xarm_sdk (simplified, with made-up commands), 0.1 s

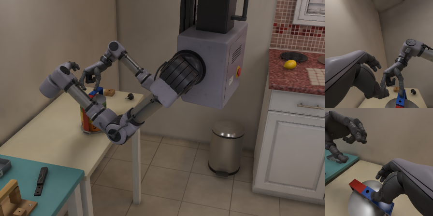R 606 -54 199, -19 56 -81, 95 32 0, 37, tips 16 21 125, 23 73 126, 5 73 125, -11 40 66, -27 38 59. L 604 29 292, -2 -80 -61, -56 51 -65, 60, tips 14 -9 125, 24 -84 126, 5 -84 126, -11 -40 66, -27 -37 60. Base. Camera -355 1205 932, 37 -80 -48, -90 -43 2
right.set_servo_cartesian([605.8, -54.3, 198.5, -179.9, -36.0, 108.6])
right.set_gripper_position(330)
right.move_thumb(15.9, 20.9, 124.6)
right.move_index(22.8, 73.2, 125.5)
right.move_middle(5.0, 73.1, 125.1)
right.move_ring(-11.3, 39.9, 65.6)
right.move_little(-27.1, 37.7, 59.4)
left.set_servo_cartesian([603.9, 29.1, 292.1, -132.8, -27.1, -158.9])
left.set_gripper_position(534)
left.move_thumb(14.4, -8.7, 124.8)
left.move_index(23.8, -83.9, 125.7)
left.move_middle(5.0, -84.2, 125.6)
left.move_ring(-11.3, -40.3, 66.1)
left.move_little(-27.0, -37.3, 59.5)
base.move(0.0, 0.0, 0.0)

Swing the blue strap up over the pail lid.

right.set_servo_cartesian([604.8, -49.3, 195.5, -180.0, -35.9, 108.8])
right.set_gripper_position(329)
right.move_thumb(12.8, 21.1, 124.6)
right.move_index(23.2, 73.0, 125.5)
right.move_ring(-11.5, 40.6, 65.4)
right.move_little(-27.3, 37.7, 59.5)
left.set_servo_cartesian([603.6, 29.1, 292.0, -132.8, -27.1, -158.9])
left.move_thumb(14.6, -9.0, 124.8)
left.move_index(23.9, -83.7, 125.4)
left.move_middle(5.0, -84.4, 125.7)
left.move_ring(-11.5, -40.5, 65.3)
left.move_little(-27.1, -37.3, 59.3)
base.move(0.0, -0.1, 0.0)
